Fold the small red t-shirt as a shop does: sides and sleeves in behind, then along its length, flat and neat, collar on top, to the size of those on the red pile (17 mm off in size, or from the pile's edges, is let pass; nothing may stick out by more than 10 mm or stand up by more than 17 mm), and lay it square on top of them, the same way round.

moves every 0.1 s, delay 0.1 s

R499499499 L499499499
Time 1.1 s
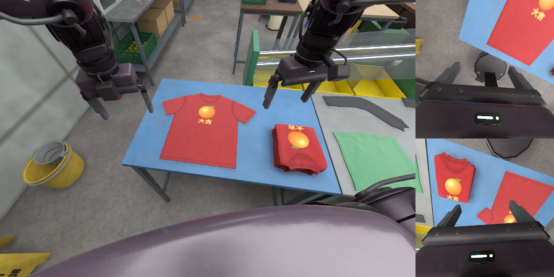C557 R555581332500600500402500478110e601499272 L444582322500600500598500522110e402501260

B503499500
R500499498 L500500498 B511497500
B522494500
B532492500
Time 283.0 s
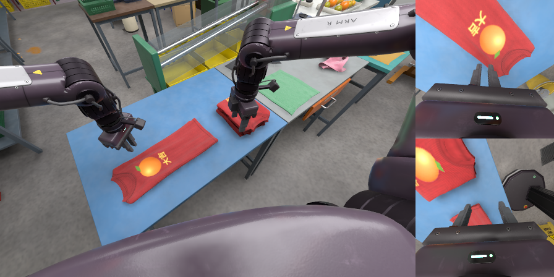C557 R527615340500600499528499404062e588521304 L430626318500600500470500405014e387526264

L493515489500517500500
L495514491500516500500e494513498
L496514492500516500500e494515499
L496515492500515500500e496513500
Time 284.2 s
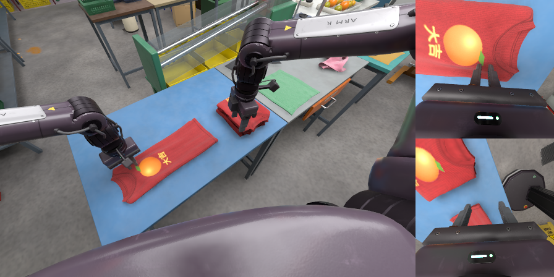C557 R527616340500600499528500404062e588522304 L425648311500600499424500436014e383540263

L500509498
L500506499
L500504499
L500503499
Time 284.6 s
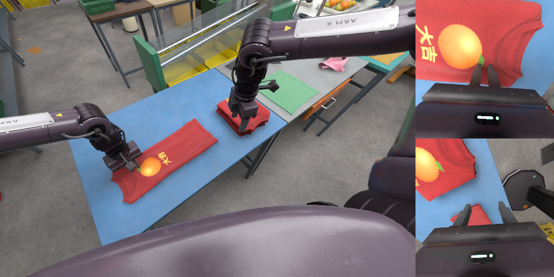C557 R527615340500600500528500404062e588522305 L425651311500600500424500435014e383543264

L500504499
hold
hold
L500498498
L500491499
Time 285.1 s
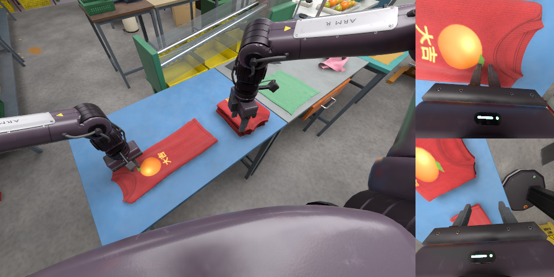C557 R527616341500600499528500404062e588522305 L425651311500600500424500435014e383543264

L501485500
L505481502
L514486509
L520494515
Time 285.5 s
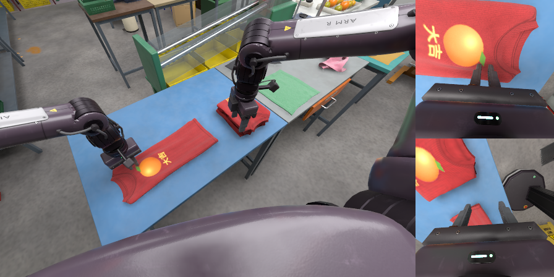C557 R527615340500600499528499404062e588521305 L427645312500600500424500435014e384540265

L516504512
L508511505
L502514500
L500513499
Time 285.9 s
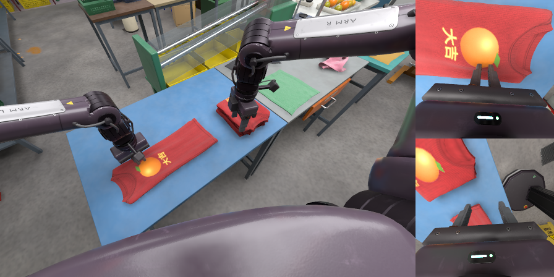C557 R527616340500600499528499404062e588521304 L432648316500600499424500435014e388542269

L499510498
L500506499
L500504499
L500504499e504499504
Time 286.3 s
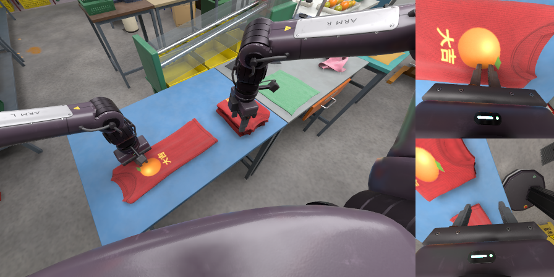C557 R527615340500600500528500404062e588522305 L432651317500600500424500435014e388544270

Le504500504
hold
L499498499
L500491499
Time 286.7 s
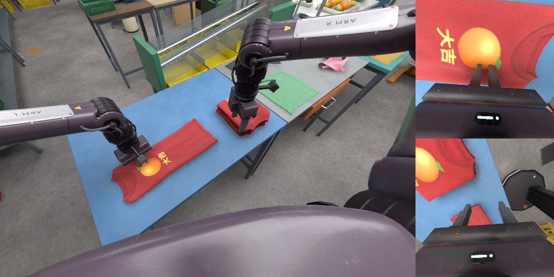C557 R527615341500600499528500404062e588522305 L432651317500600500424500435014e388543271

L501485499
L504481502
L513486509
L520494515
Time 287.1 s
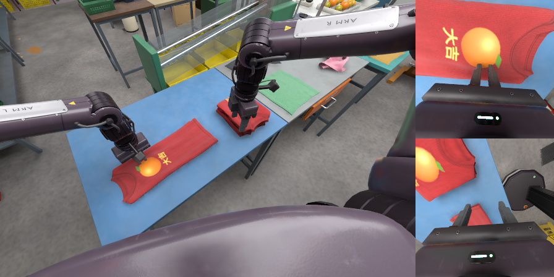C557 R527615340500600499528499404062e588521304 L434645318500600500424500435014e390540271

L516504511
L508511505
L502514500
L500513499
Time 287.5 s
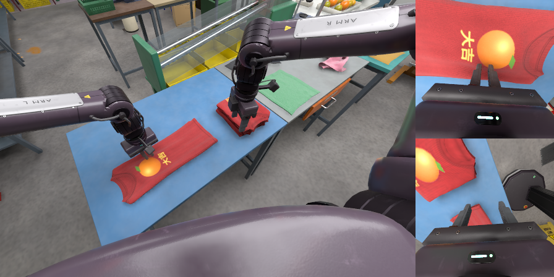C557 R527615340500600499528499404062e588521304 L439648322500600499424500435014e393543275

L499510499
L500507499
L500504499
hold
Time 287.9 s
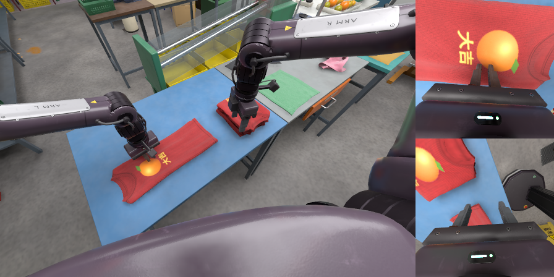C557 R527615340500600500528500404062e588521305 L439651322500600500424500435014e394545276

L499504499
hold
hold
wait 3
R495499496500502500500
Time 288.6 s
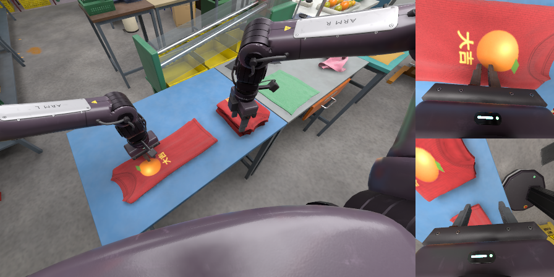C557 R527615341500600499528500404062e588522305 L439651322500600499424500435014e394545277

R489499492500505501500 L500502499
R486500491501506502500 L499500499
R486500491501506502500 L499498499
R486500490501506501500 L500496499
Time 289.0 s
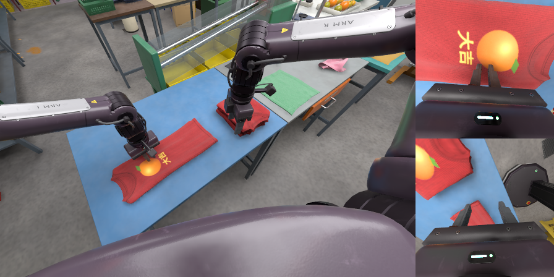C557 R522616337498600500519501402062e587522305 L439651322500600499424500435014e394544276

R485499490501507501500 L500494499e502494501
R484500489500508502500 L500492499
R483501489500508502500 L500491498
R483501489501508502500 L500491498
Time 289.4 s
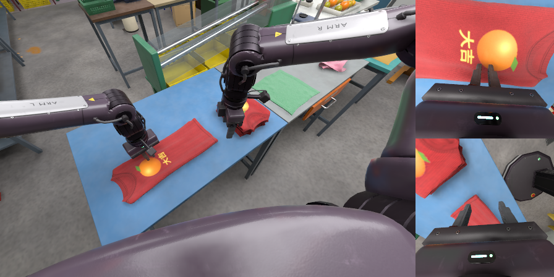C557 R515616333496600501508502400062e584523307 L439648322500600500424500435014e394542276

R482501489501508502500 L500490499500500500540
R482502489501508502500 L500490500500500500540
R482502490501509502500e488502506 L500490500499500499540
R481502490500509503500e488500505 L501490501498500499540
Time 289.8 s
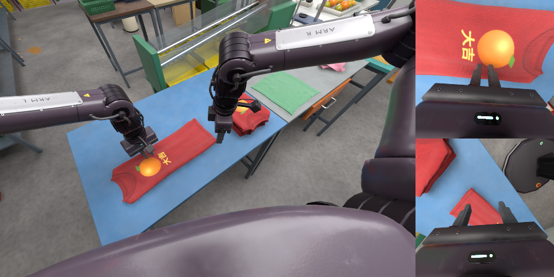C557 R507617329493600504495503400062e580524309 L439644322501600499424500435014e393540275

R481503489500509503500 L502490503498500498540
R482504490501510502500 L503490505498500498540
R481504491501510502500 L503490505498500499500
R480504491501510503500 L504490506498500499500
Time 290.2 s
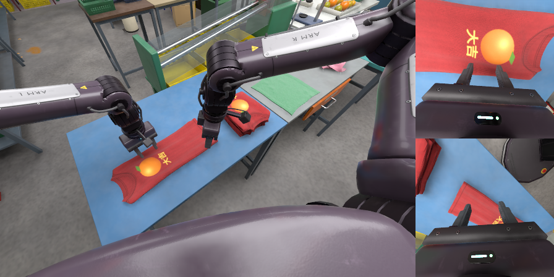C557 R498619325490599506480503402062e575525312 L440640324503600496424500435061e395538276

R481505491501510503500 L504491506498500498500
R481505492501509502500 L504492506498500498500
R482505492501509502500 L505493506498500498500
R482505493501510503500 L505495507498500498500
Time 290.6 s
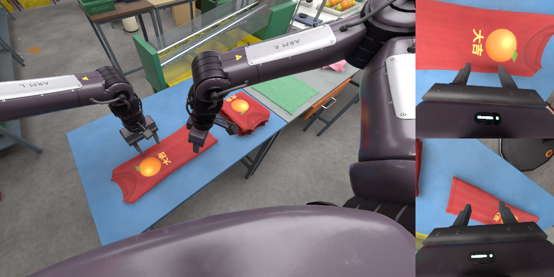C557 R490621321488599509465504406062e568528314 L442636328506600493424500435062e397538277

R482506493501510503500e483505504 L504497506498500498500
R483507494501510502500e482504504 L505497505497500498500
R483507495500510502500e483506504 L505497504497500497500
R483507495500509503500 L505497505497500497500
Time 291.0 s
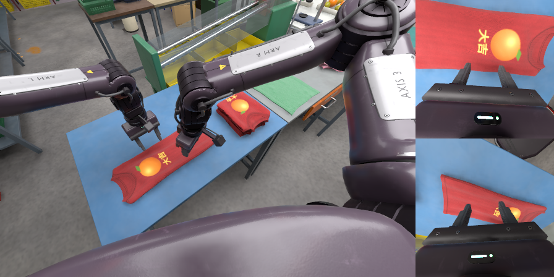C557 R482624319486598511451503413062e560530316 L444635330510599488424500435062e400538280

R484507495501508502500 L504498505497500498500
R485506496501509502500 L505498504498500498500
R486507496501509502500 L505498503498500498500
R487507497501508502500 L504498503498500498500
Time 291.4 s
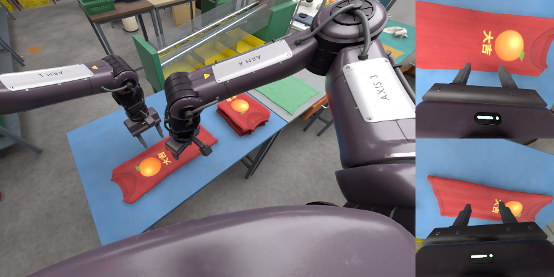C557 R475628317485598515439502421062e553533317 L446634333513598484424500435062e404538282

R488507497501507502500 L504499504498500498500
R488506498501507502500 L504499503498500499500
R489506498501507502500 L504499502499500499500
R490506498501507502500 L503499502499500499500
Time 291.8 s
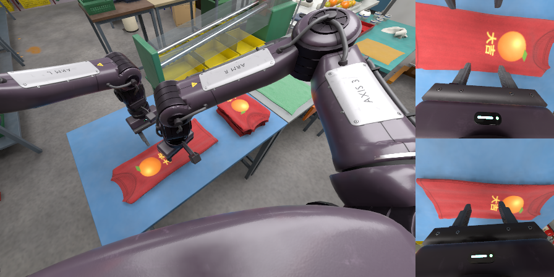C557 R469631316484597517431501428062e547536317 L447634335516597482424500435062e406539284

R490506499501507502500 L503499501
R491506498500506502500 L502499500
R493505499500505501500 L502499500499500500500
R496503499
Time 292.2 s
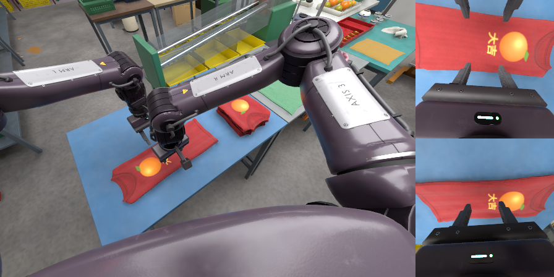C557 R465634316483597520424500435062e543539318 L448634336516597480424500435062e408539285

L501500499
hold
hold
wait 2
R501499500
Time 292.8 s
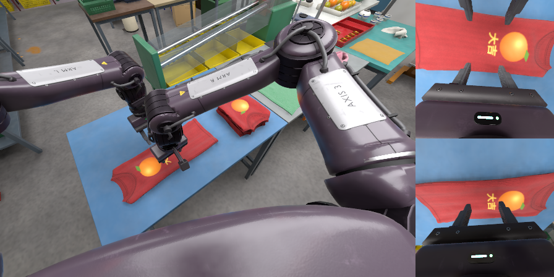C557 R464634317484597520424500435062e542539317 L448634336516597480424499435062e408540285

hold
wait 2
R501501500500500500496 L501500498501500500496
R501502500e500499500 L501502498
R500505500e498502500 L502505497500500500500
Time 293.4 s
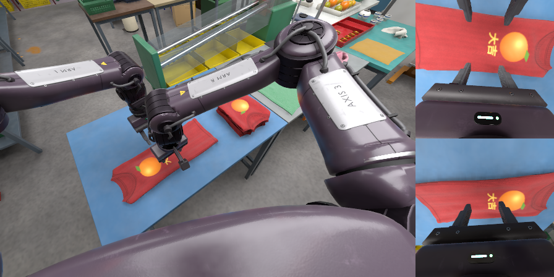C557 R465635317484597519424500435062e542539317 L448635335517597481424500435062e408540285

R498507501e497504500 L503507496
R498510502 L504510496
R499511502 L504512496
R499513502 L504513495
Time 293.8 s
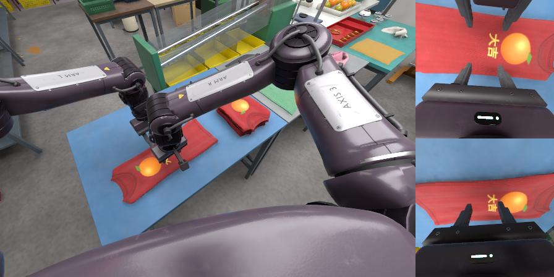C557 R464639318484597519424500435058e541541317 L450639334516597480424500435058e408542285

R498514502 L503514495
R499515501 L503514496
R500515501 L503514497
R500513500 L502514497
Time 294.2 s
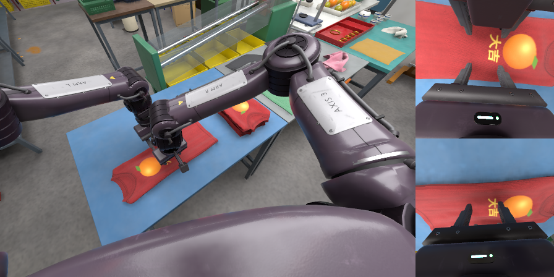C557 R463646319484597519424500435058e539546318 L451646333516597480424500435058e408546286

R500512500 L501512498
R500511500 L501510498
R500508500e496504500 L502508499
R501505499e497501500 L502506499
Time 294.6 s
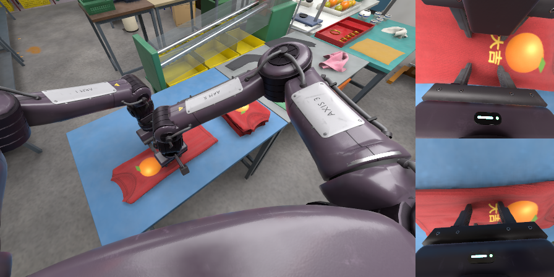C557 R462651319484597520424500435058e538548317 L451651332516597480424500435058e409549286

R501503499 L501504499
hold
hold
R500502499500500500497 L500503498500500499496
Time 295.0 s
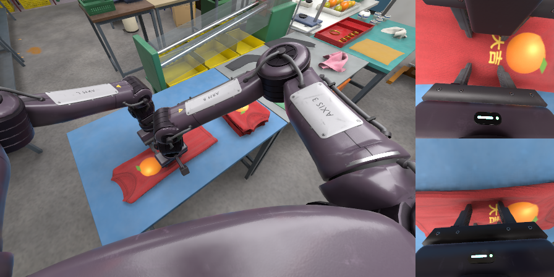C557 R462651320483597520424500435058e538549318 L451651333516597480424500435058e409549287

R500502498500500500493 L500503497500500499492
R499502497 L499503497
R499502497500500500490 L498503497500500500492
R499502497 L498503497
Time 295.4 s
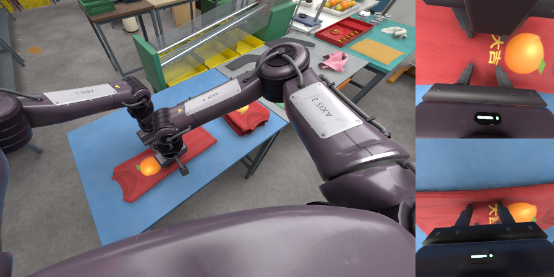C557 R462651319483597520424500435048e537549318 L450651333517597480424500435047e408549286

R499502498500500500495 L498503497500500500497
R499502497 L498503497
R499502497500500500497 L498503497500500500496
L497503496
